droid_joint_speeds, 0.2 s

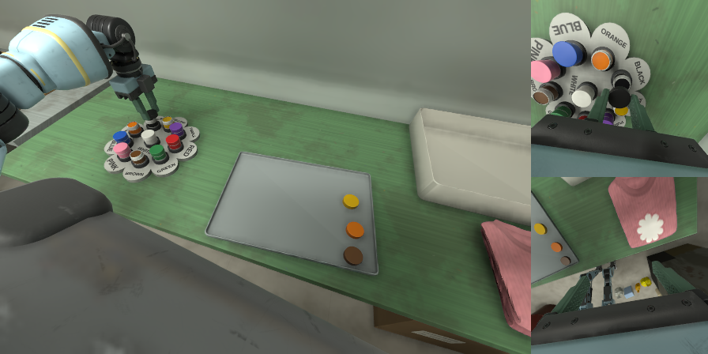R joints 146 65 -98 121 -69 100 -123, 394 -303 1083, 0 0 -100, 0 -100 0, 110. L joints 110 63 -83 59 -93 90 -87, 539 591 924, 0 0 -100, 99 13 0, 36. Torso joints 414. Base. Head 25 52. Camera 178 32 1314, 56 26 -78, 42 -91 0

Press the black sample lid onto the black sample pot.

[0.00, 0.00, 0.00, 0.00, 0.00, 0.00, 0.00, 0.00, -0.02, -0.04, 0.01, -0.24, 0.00, -0.03, -0.11, 0.74, 0.000, 0.000, 0.000, 0.00, 0.00, 0.00]
